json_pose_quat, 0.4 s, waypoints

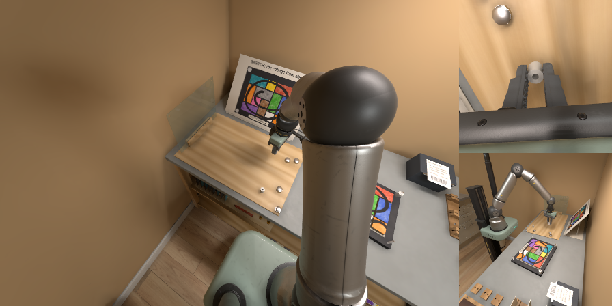R 470 245 88, 0 0 -100, -99 16 0, 17. Base. Camera -6 188 690, 49 30 -82, 53 -85 0
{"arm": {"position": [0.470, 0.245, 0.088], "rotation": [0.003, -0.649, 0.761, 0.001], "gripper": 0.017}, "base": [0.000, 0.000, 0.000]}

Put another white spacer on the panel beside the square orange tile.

{"arm": {"position": [0.435, 0.097, 0.088], "rotation": [0.000, -0.650, 0.760, 0.001], "gripper": 0.000}}
